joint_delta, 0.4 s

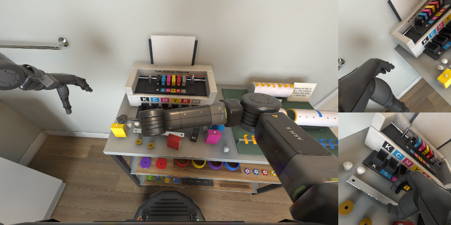R joints 73 9 -93 108 35 -100 102, 401 51 55, 1 -1 -100, 99 -11 1, 31, tips 15 24 124, 23 70 125, 6 70 125, -10 40 66, -21 39 60. L joints 42 74 -27 118 72 -74 22, 438 342 193, 0 0 -100, -97 25 0, 96, tips 15 12 123, 21 -106 124, 4 -106 125, -13 -107 122, -28 -104 102. Torso joints 318. Base. Head 0 50. Camera 80 3 563, 62 0 -78, 0 -100 0

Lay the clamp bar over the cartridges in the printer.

R469497477470469527505501t501500500i500500500m500500500r500500501l500500500 B500500500
